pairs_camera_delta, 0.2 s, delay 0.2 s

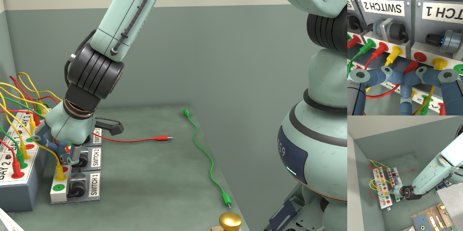R -245 74 822, -46 59 66, -38 55 -75, 1, tips 0 -10 133, 6 3 130, -7 6 133. Base. Camera 483, 0 -91 -42

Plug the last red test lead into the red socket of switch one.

position x=-1 y=+5 z=+1 rotation rx=-1.5 ry=+0.4 rz=-0.9 grip=-1 thumb thumb_x=+0 thumb_y=+5 thumb_z=-3 index index_x=-3 index_y=-1 index_z=-3 middle middle_x=+8 middle_y=-6 middle_z=-6 | base forward=+0 left=+0 turn_left=+0.0
